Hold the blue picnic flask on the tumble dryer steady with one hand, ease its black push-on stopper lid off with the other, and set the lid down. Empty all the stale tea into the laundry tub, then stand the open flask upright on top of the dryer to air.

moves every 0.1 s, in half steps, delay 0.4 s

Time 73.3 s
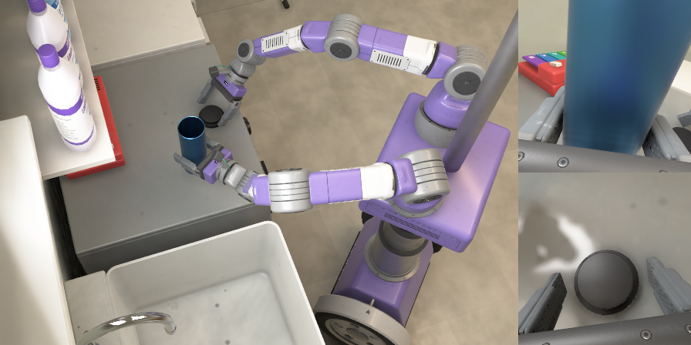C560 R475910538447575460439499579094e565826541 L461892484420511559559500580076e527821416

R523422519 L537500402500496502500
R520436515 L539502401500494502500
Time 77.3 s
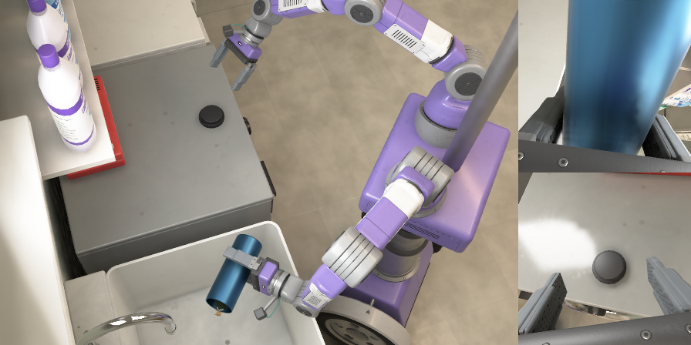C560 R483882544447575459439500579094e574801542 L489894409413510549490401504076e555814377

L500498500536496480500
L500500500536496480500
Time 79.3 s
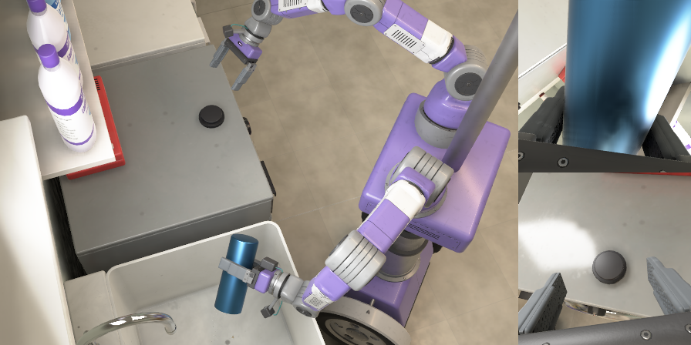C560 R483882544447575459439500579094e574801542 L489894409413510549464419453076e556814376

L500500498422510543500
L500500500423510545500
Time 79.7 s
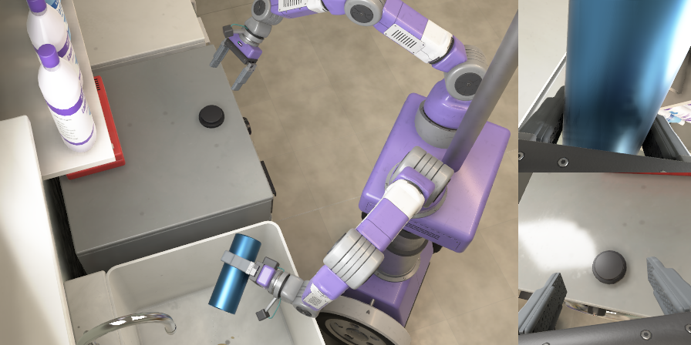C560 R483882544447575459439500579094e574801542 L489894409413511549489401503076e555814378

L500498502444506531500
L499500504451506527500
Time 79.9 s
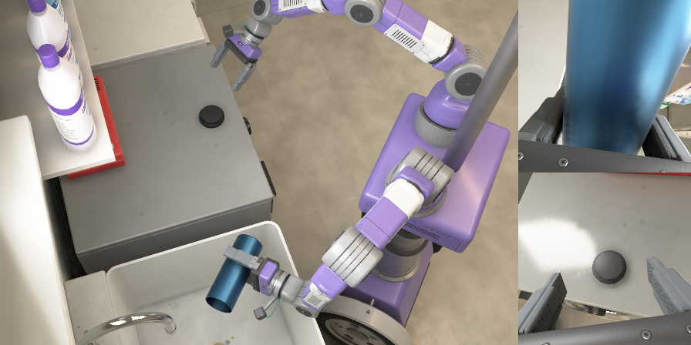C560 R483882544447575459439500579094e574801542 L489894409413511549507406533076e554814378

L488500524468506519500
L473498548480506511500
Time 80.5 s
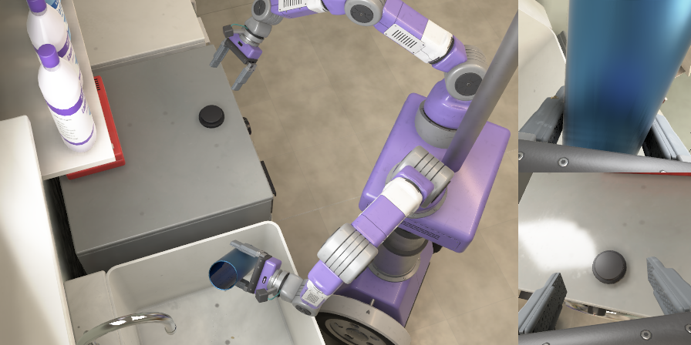C560 R483881544447575459439500579094e574801542 L487894413414510549533439572076e550814381

L452496593479508514500
L452496593479508514500
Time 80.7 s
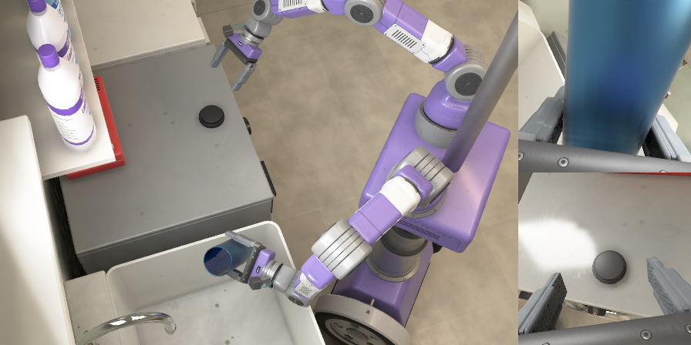C560 R483882544447575459439500579094e574801542 L482893422414510551538445575076e546815385

L452496593479508514500
L452496593479506514500
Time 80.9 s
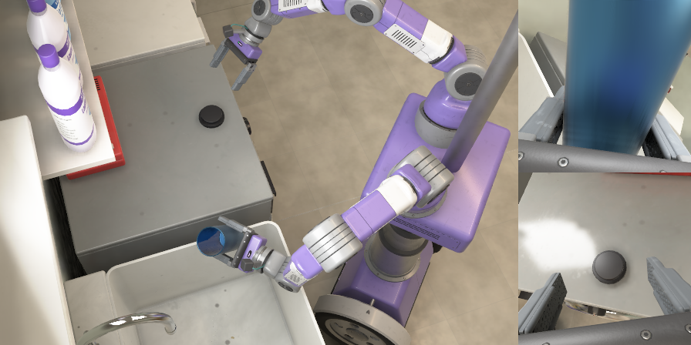C560 R483882544447575459439500579094e574801542 L475893434416509553544456578076e542816390

L452496593479506514500
L451496591479508514500
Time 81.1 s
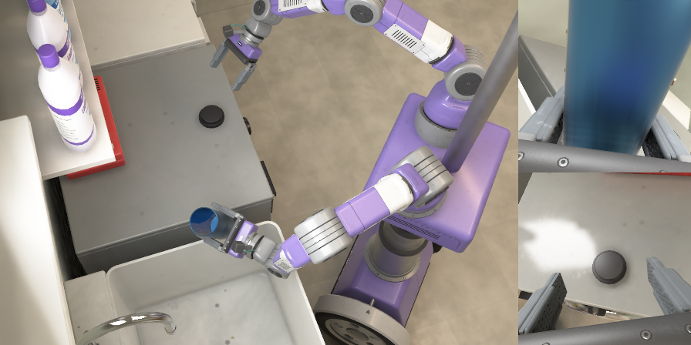C560 R483882544447575459439500579094e574801542 L470893445417509555549465580076e538817395

L451498591480508511500
L452504587480506511500
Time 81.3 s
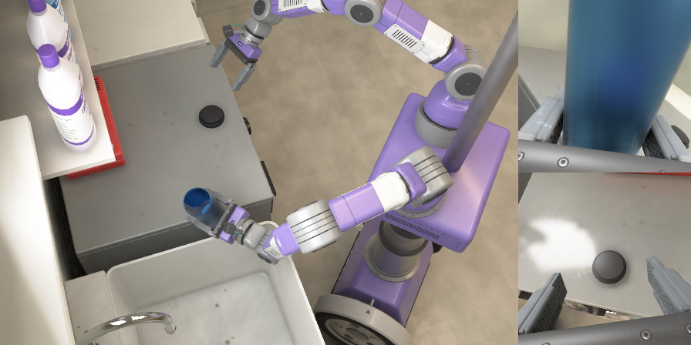C560 R483882544447575459439500579094e574801542 L465893453418509556552472581076e534818401

L463522572482506511500
L474542552487504507500
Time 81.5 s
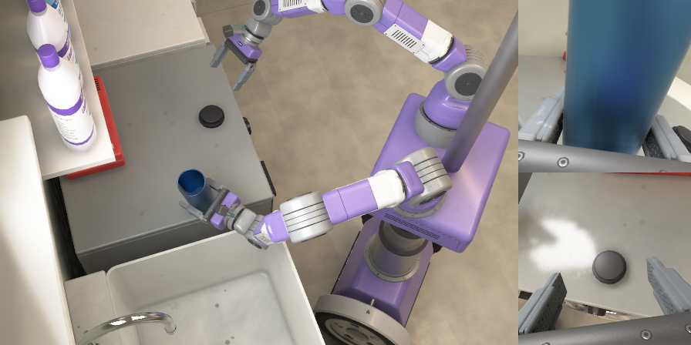C560 R483882544447575459439500579094e574801542 L460892463419509558556482581076e530820408

L484548525495502503500
L493544506
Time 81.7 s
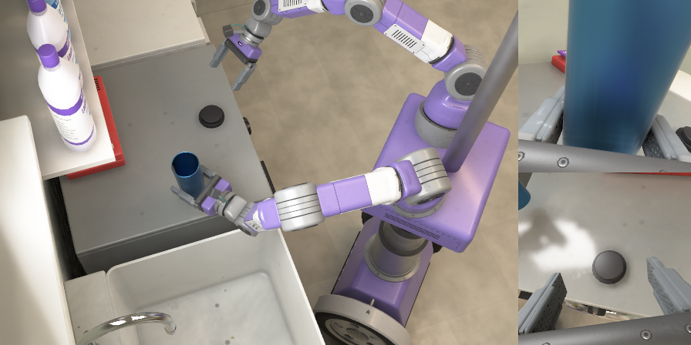C560 R483882544447575459439500579094e574801542 L454892474420510559559491580076e527822415

L500532498500500500500
L501520498
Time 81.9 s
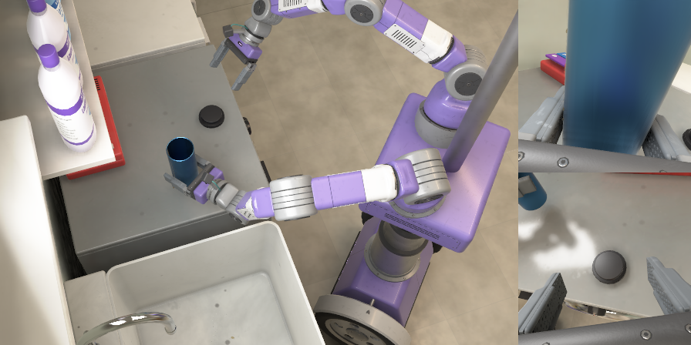C560 R483882544447575459439500579094e574801542 L450897482421511561561499579076e525827420

hold
hold
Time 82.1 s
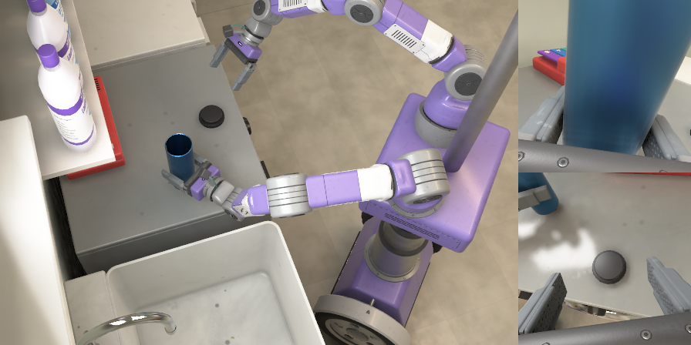C560 R483882544447575459439500579094e574801542 L449902483421511561561500579076e524832421

L501504498500500500518
hold
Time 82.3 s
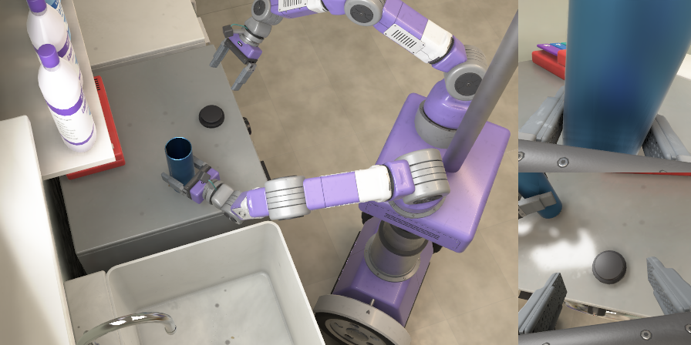C560 R483882544447575459439500579094e574801542 L449904483421510561561500579076e524834421

hold
hold
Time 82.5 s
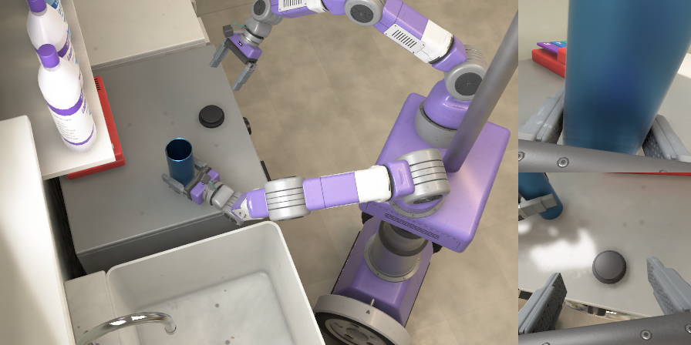C560 R483881544447575459439500579094e574801542 L449904483421511561561500579076e524834421

L500502500
hold
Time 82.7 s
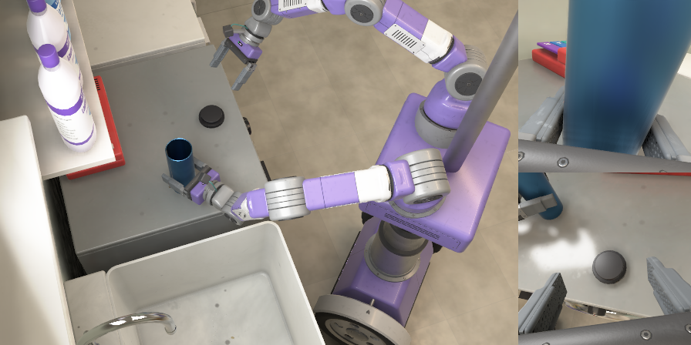C560 R483881544447575459439500579094e574801542 L449904483421510561561500579076e524834421

L502498500
L507498494
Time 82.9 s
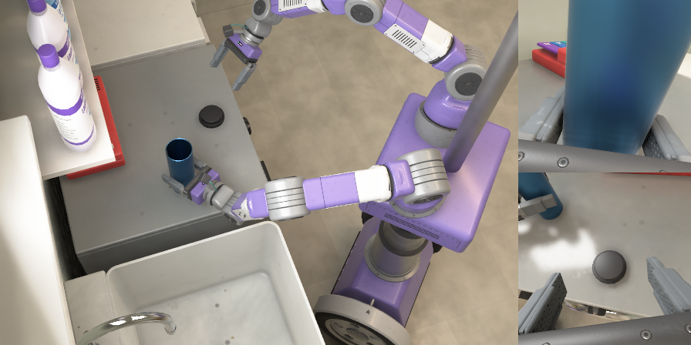C560 R483882544447575459439500579094e574801542 L449905483421511561561500579087e524834421

L514498488
L528496478
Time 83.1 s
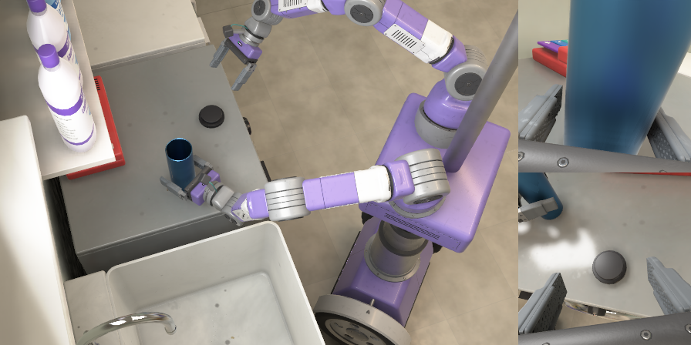C560 R483882544447575459439500579094e574801542 L449905483421511561561500579094e524834421

L541492467
L554486459
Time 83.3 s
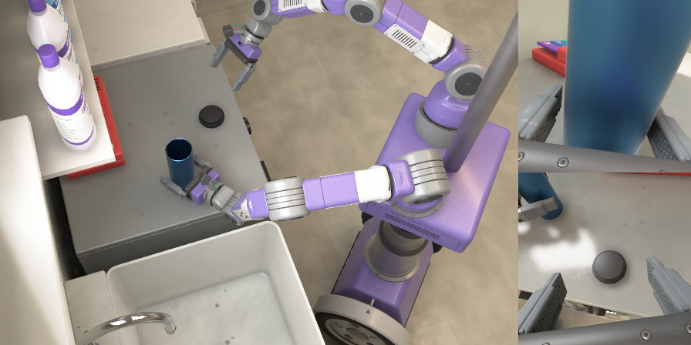C560 R483882544447575459439500579094e574801542 L450905483421511561561500579094e524834421

L562482453
L564474453
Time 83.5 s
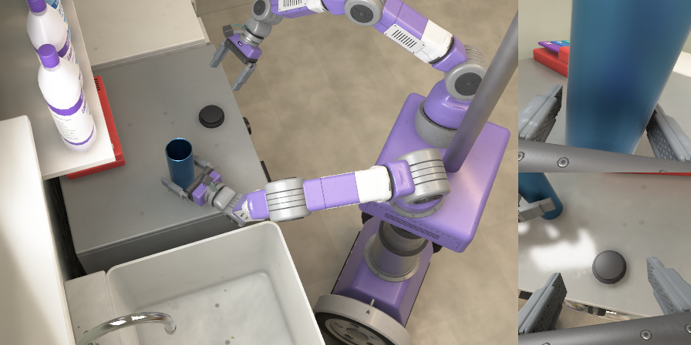C560 R483882544447575459439500579094e574801542 L452904481421511561561500579094e525832419

L560464454
L550462460
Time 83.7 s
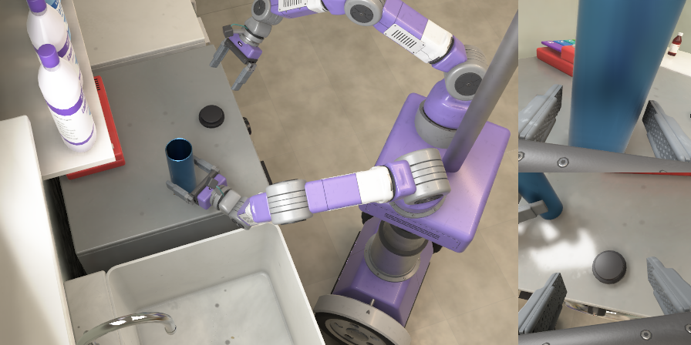C560 R483882544447575459439500579094e574801542 L459903476421511561561500579094e526829415

L540468469
L528478480
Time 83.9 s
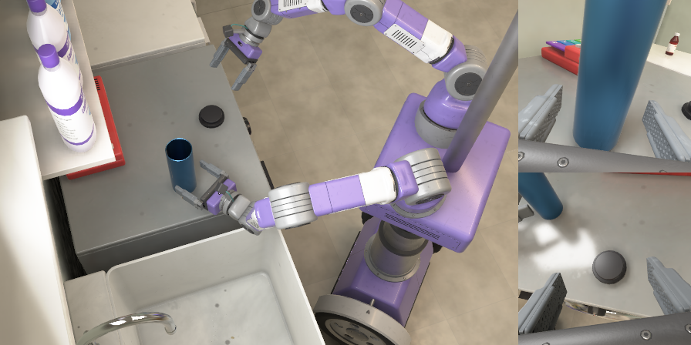C560 R483882544447575459439500579094e574801542 L466900470421511561561500579094e528824410

L515486488
L507492494
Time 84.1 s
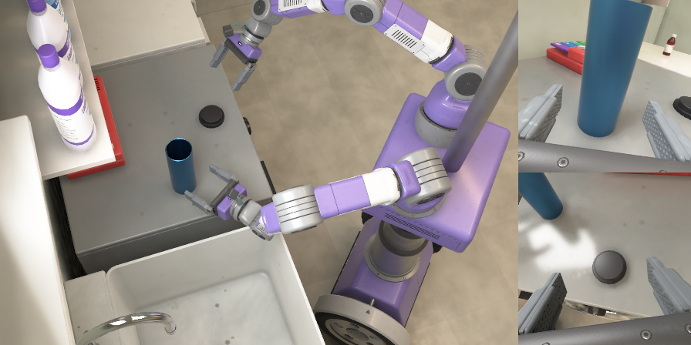C560 R483881544447575459439500579094e574801542 L472896466421511561561500579094e531819407

hold
hold
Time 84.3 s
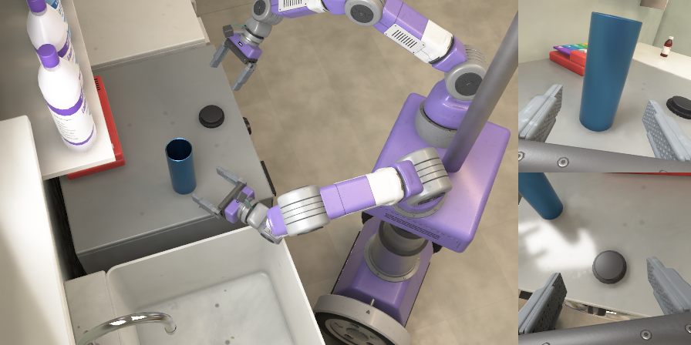C560 R483881544447575459439500579094e574801542 L475893464421511561561500579094e532816405

hold
hold
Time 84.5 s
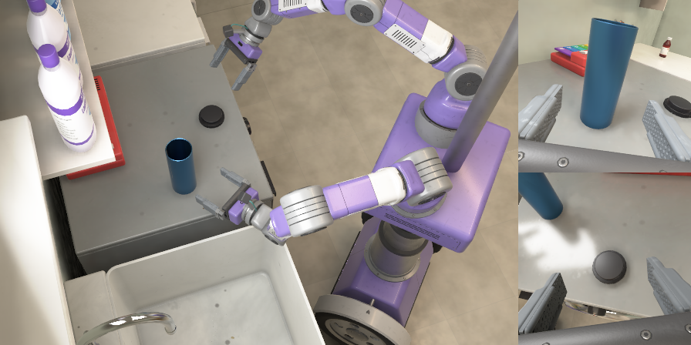C560 R483882544447575459439500579094e574801542 L476892463421511561561500579094e533815404

hold
hold
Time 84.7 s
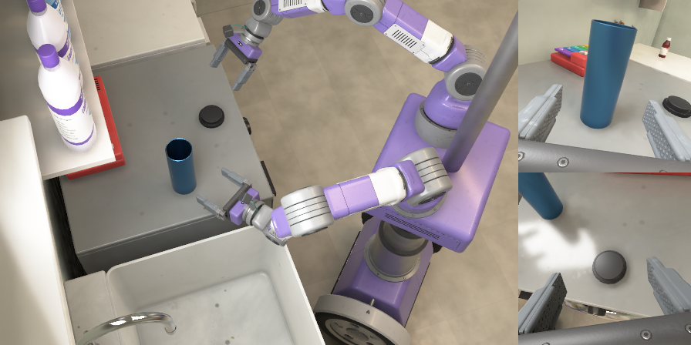C560 R483882544447575459439500579094e574801542 L476892462421511561561500579094e533815404

hold
hold
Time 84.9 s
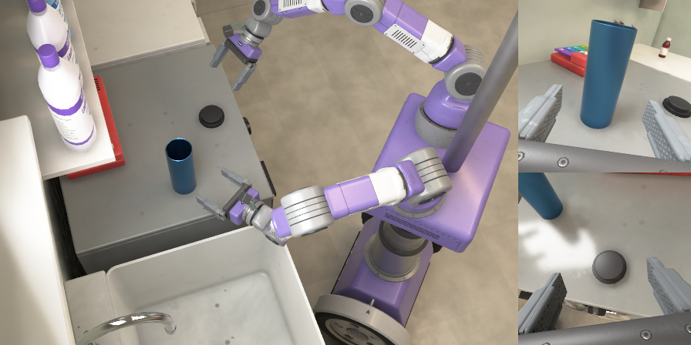C560 R483882544447575459439500579094e574801542 L476892462421511561561500579094e533815404

hold
hold
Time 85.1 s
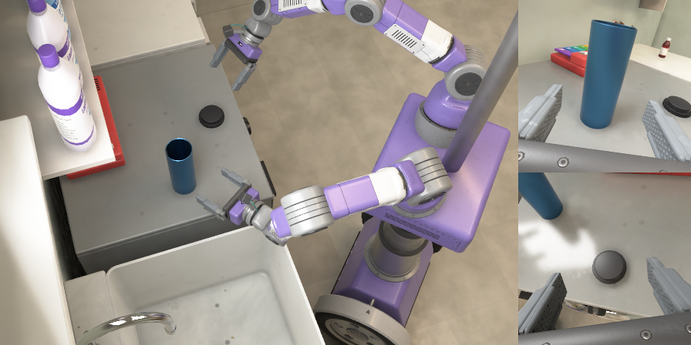C560 R483882544447575459439500579094e574801542 L476892463421511561561500579094e533815404

hold
hold
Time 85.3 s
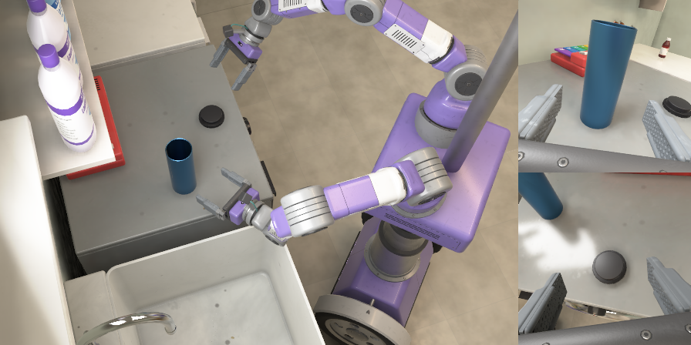C560 R483882544447575459439500579094e574801542 L476892463421511561561500579094e533815404

hold
hold
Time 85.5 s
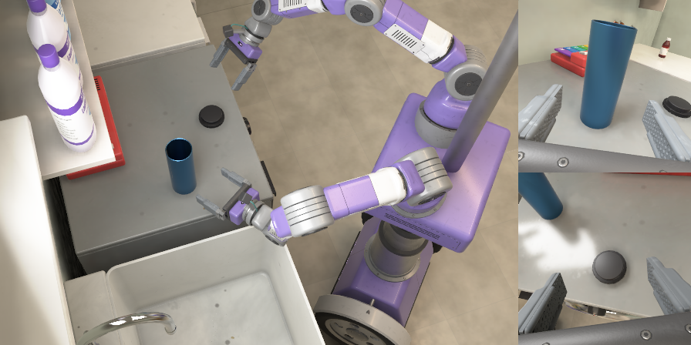C560 R483882544447575459439500579094e574801542 L476892463421511561561500579094e533815404

hold
hold
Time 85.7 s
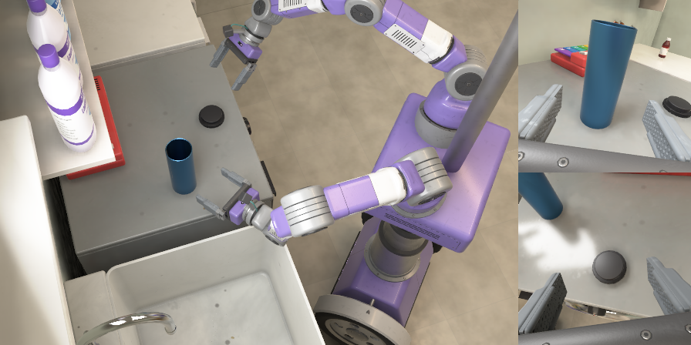C560 R483882544447575459439500579094e574801542 L476892463421511561561500579094e533815404

hold
hold
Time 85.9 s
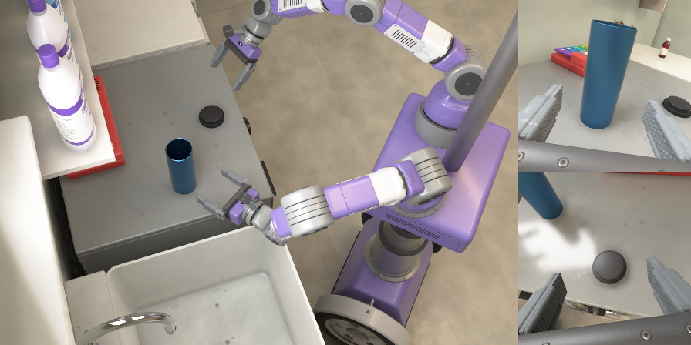C560 R483882544447575459439500579094e574801542 L476892463421511561561500579094e533815404

done
